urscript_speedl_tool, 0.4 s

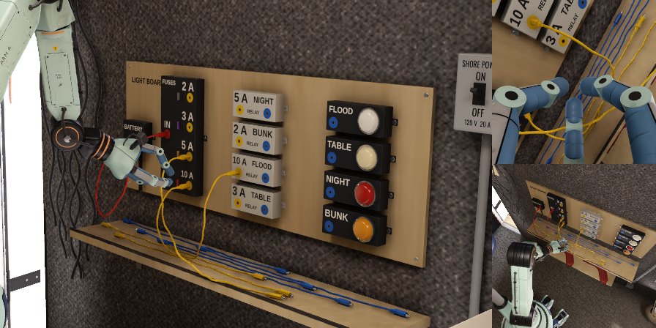R -176 361 1818, 81 47 35, -36 87 -34, 14, tips 0 -15 147, 13 7 146, -13 8 146. Base. Camera 583, 0 18 98, 100 -2 0

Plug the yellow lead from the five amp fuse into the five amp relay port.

speedl(in_tool([0.184, 0.102, 0.115, -0.31, 0.65, 0.47]), a=5)
rq_move(230)
set_thumb([0.000, 0.000, 0.000])
set_index([0.000, 0.000, 0.000])
set_middle([0.000, 0.000, 0.000])
set_base([0.000, 0.000, 0.000])
